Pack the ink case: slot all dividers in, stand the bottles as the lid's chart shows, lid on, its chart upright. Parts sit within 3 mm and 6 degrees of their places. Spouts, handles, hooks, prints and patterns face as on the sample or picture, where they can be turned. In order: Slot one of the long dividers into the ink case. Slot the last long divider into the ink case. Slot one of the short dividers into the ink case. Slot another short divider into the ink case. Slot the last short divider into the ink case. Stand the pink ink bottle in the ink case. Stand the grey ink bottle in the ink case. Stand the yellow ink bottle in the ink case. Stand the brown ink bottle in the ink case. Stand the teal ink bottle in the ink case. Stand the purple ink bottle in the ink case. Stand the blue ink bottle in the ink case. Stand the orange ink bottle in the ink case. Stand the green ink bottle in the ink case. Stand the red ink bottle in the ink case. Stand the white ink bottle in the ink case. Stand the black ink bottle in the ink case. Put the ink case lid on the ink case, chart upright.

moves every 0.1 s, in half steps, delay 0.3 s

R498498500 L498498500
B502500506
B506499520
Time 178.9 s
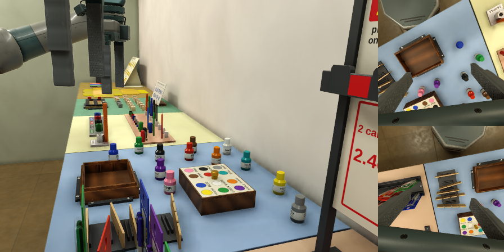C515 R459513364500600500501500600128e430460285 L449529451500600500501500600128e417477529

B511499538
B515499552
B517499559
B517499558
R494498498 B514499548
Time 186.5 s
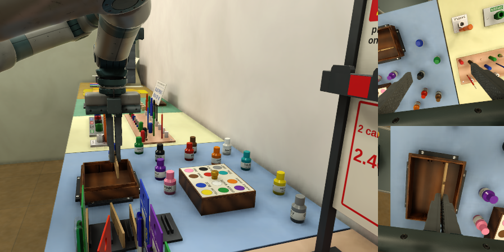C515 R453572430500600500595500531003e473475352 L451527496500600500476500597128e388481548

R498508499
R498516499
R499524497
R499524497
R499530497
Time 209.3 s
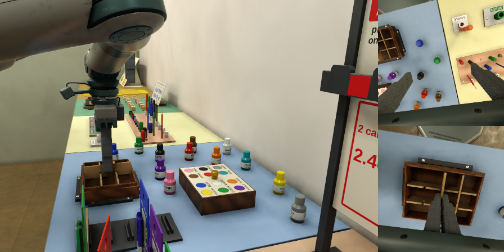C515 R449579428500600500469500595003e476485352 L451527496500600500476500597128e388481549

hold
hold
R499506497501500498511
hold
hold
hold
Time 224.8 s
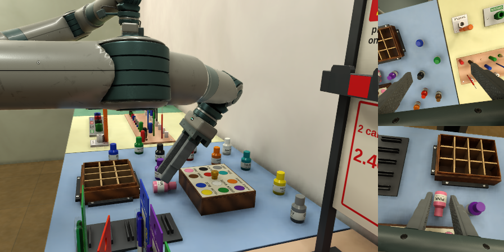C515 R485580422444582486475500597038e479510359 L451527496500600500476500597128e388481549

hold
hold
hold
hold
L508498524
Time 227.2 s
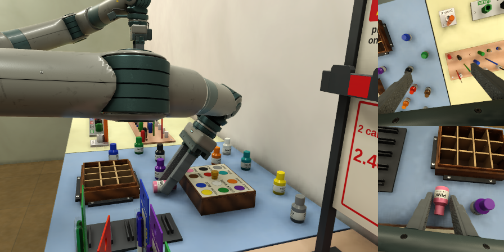C515 R485587422445582485475500597038e479514360 L456527510500600500476500597128e385483551

R496494498
R496470498
R498442499501500498500
R506410510504500493500
R511398522504502484500 L497498496
R521410538509504466500
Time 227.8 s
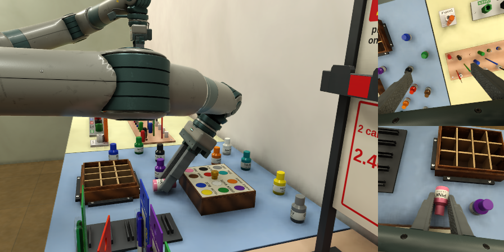C515 R485584422445582485475500597029e479514359 L456527510500600500476500597128e385483551

R527438548513508446500
R530464554515510431500e492410473
R533476558518510426500e490418477
R534484561517510425500e485424494
R535488563517508425500
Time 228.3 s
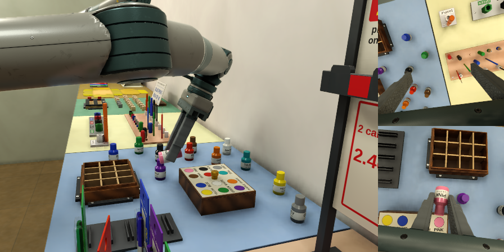C515 R489567429465593491478501597029e478499357 L456527510500600500476500597128e385483551

R535492563515510424500
R533494562513508423500
R533498562512510425500
R534500561510510424500
R536504561508510423500
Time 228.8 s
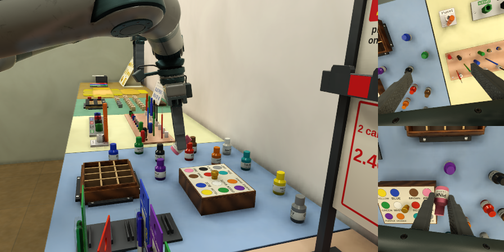C515 R497565442520598502486501599029e475482357 L456527510500600500476500597128e385483551

R536512561508508425500
R534530561507508434500
R531552557505506446500e478586606
R521570538502504465500e495606570
R510576516e505600539
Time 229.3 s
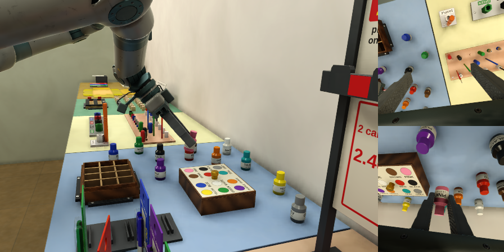C515 R504567456569572504493501600029e468477375 L456527510500600500476500597128e385483551

R504566500e508574515
R500548496e509560505
R497528496e507540499
hold
hold
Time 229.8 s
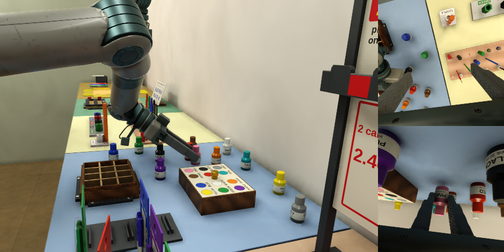C515 R508581462582557504495500600029e466494390 L456527510500600500476500597128e385483551

hold
R499500497500500500514
hold
hold
hold
R495488497
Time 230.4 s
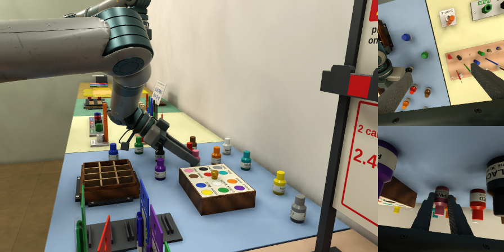C515 R508583462582557504495500600029e467498390 L456527510500600500476500597128e385483551

R488474496
R481450497
R475428496
R477420497
R484426496
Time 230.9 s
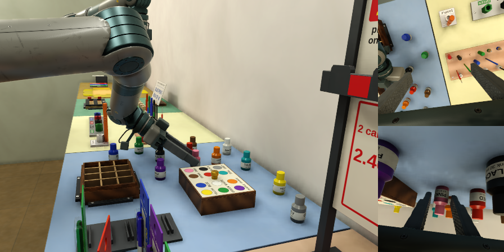C515 R507582462582557504495501600043e467497389 L456527510500600500476500597128e385483551

R490448497
R495472497
hold
hold
hold
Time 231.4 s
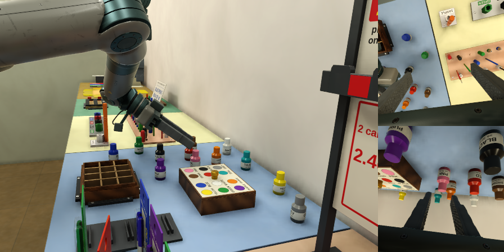C515 R504568462582557504495500600043e466487387 L456527510500600500476500597128e385483551

R499476497500500500486
R502460496500502504500
R511460497500504527500
R517476498499504554500
R517498498500506574500
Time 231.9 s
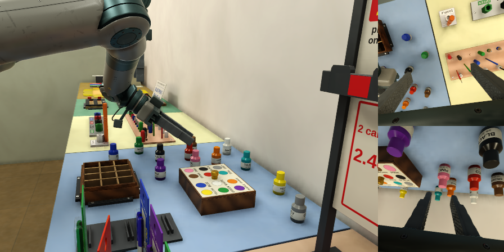C515 R503565462582557504495500600029e466486387 L456527510500600500476500597128e385483551

R510516498500506581500
R504526500501506584500
R500528500502506582500
R498528499502506578500
R496528498502504569500
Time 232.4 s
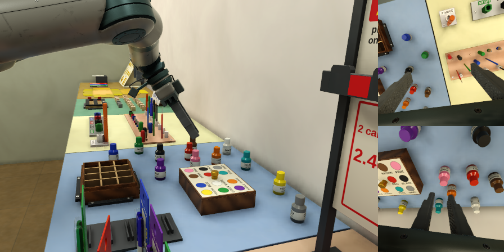C515 R506563462550587500499501600029e469485379 L456527510500600500476500597128e385483551

R497520496502502548500
hold
hold
hold
hold
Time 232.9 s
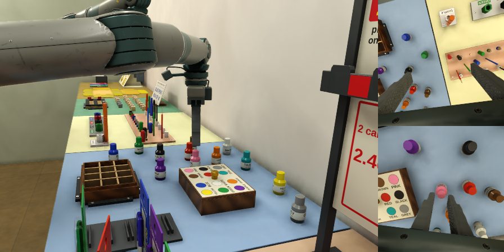C515 R507569462501600500503500600029e470499384 L456527510500600500476500597128e385483551

hold
R498520499
R497540501
R497548501
R498540499
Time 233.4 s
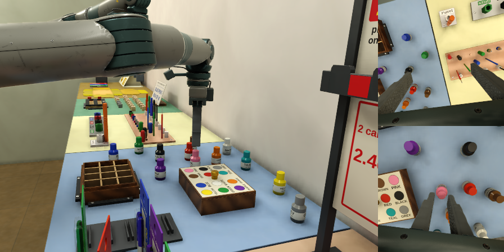C515 R507570462500600500503500600029e470500384 L456527510500600500476500597128e385483551

R499524497
hold
hold
hold
R496498498502500501472
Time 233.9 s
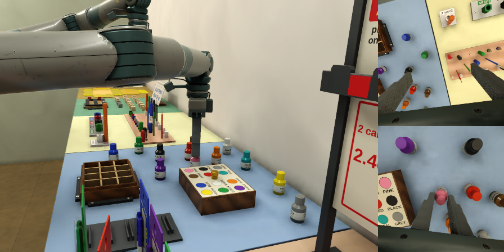C515 R507578462500600499503501600029e470504385 L456527510500600500476500597128e385483551

hold
hold
hold
R497494496
R497470494
R490442488
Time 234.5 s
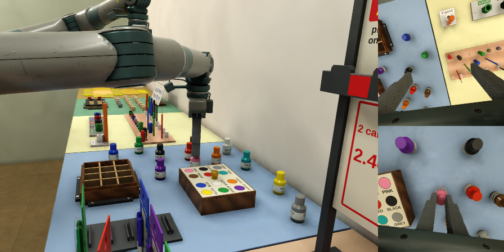C515 R507578462500600500503500600019e470505385 L456527510500600500476500597128e385483551

R471420469
R449414446500498500500
R430426423500494500500
R417444409499494502500
R407466402499494502500
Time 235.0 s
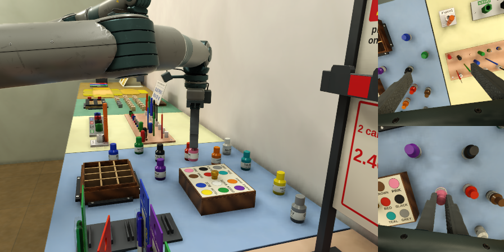C515 R504569460501600500503500600019e471500382 L456527510500600500476500597128e385483551

R403478400498494504500
R402488399498494504500
R402494397498494504500
R402500397499494502500
R406504399499494502500e502494413
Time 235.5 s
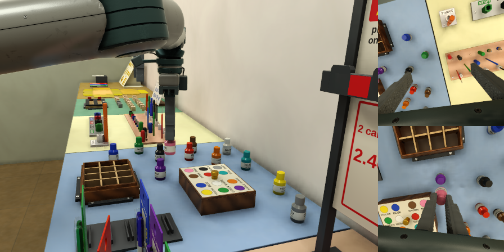C515 R486559441501600501498499600019e477490358 L456527510500600500476500597128e385483551

R416508411499494502500e499494428
R431512428
R456510455
hold
hold
